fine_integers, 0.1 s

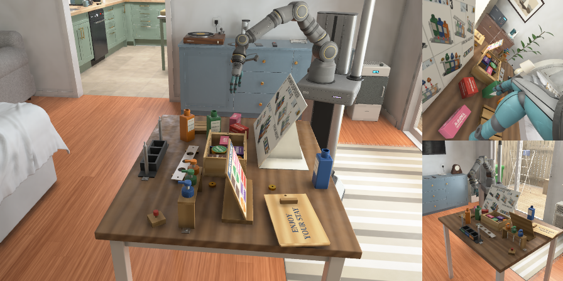R 510 -300 196, 0 0 -100, 99 15 0, 81, tips 13 -10 103, 17 89 104, 3 90 105. Base. Camera 1936 325 692, -79 -42 -44, -47 88 1
51028,-29972,19611,20476,23786,30,8060,1273,-1045,10306,1739,8892,10425,300,8978,10476,0,0,0

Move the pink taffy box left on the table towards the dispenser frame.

51051,-29910,15027,20487,23803,14,8060,1238,-1071,10280,1731,8856,10427,305,8996,10473,14,3,4
